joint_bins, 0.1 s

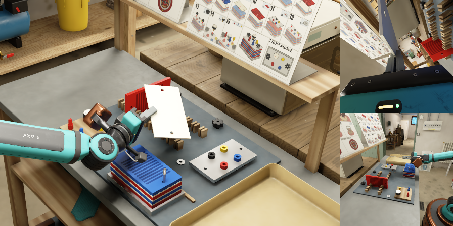R joints 25 -19 131 -56 -41 -18, 621 -125 223, 99 14 5, 0 37 -93, 3. Base. Camera -331 -1087 1146, 60 56 -56, 71 -71 5

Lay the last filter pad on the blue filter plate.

142 129 129 111 104 122 0 128 128 128
